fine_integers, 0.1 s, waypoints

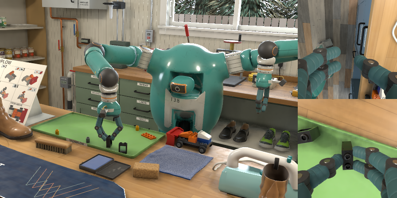R 560 -265 54, 0 1 -100, 3 -100 -1, 10, tips 0 -13 145, 12 14 146, -12 13 147. L 402 314 172, 0 0 -100, 94 -35 0, 18, tips 0 18 146, 12 -18 147, -12 -16 147. Base. Camera 1728 71 541, -95 -15 -26, -17 99 4
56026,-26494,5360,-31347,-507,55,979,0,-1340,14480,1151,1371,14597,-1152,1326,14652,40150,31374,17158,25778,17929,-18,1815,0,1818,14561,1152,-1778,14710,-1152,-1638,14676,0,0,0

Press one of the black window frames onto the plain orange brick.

55855,-25509,7667,-31347,-584,159,0,0,628,13550,1151,-178,13968,-1152,-265,13961,40159,31404,17165,25750,18030,-1,1858,0,1814,14567,1152,-1750,14704,-1151,-1659,14617,45,-19,-1
